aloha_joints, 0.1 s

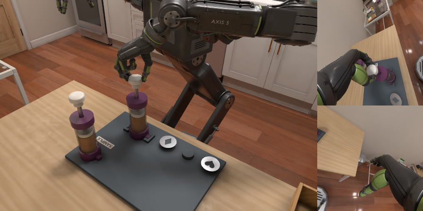R joints 122 60 -74 129 -85 100 -111, 353 -209 324, 0 0 -100, 100 0 0, 96, tips 15 -12 123, 21 106 124, 4 106 125, -13 107 122, -28 104 102. L joints -24 108 40 121 118 -56 -10, 386 243 238, 2 -1 -100, -64 77 -2, 31, tips 14 -20 124, 23 -65 124, 7 -67 124, -10 -43 55, -22 -42 51. Torso joints 408. Base. Camera 711 787 615, -48 -63 -61, -80 60 0
[-0.416, 1.890, 0.706, 2.116, 2.056, -0.980, -0.175, 0.32, 0.014, -0.020, 0.124, 0.023, -0.065, 0.124, 0.007, -0.067, 0.124, -0.010, -0.043, 0.055, -0.022, -0.042, 0.051, 2.122, 1.048, -1.297, 2.250, -1.480, 1.753, -1.938, 1.00, 0.015, -0.012, 0.123, 0.021, 0.106, 0.124, 0.004, 0.106, 0.125, -0.013, 0.107, 0.122, -0.028, 0.104, 0.102, 0.408, 0.000, 0.000, 0.000]

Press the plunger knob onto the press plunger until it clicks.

[-0.432, 1.882, 0.689, 2.125, 2.043, -0.971, -0.182, 0.16, 0.018, -0.057, 0.110, 0.021, -0.049, 0.119, 0.006, -0.050, 0.117, -0.010, -0.043, 0.055, -0.022, -0.042, 0.051, 2.122, 1.044, -1.297, 2.244, -1.481, 1.753, -1.940, 1.00, 0.015, -0.012, 0.123, 0.021, 0.106, 0.124, 0.004, 0.106, 0.125, -0.013, 0.107, 0.122, -0.028, 0.104, 0.102, 0.407, 0.000, 0.000, -0.001]
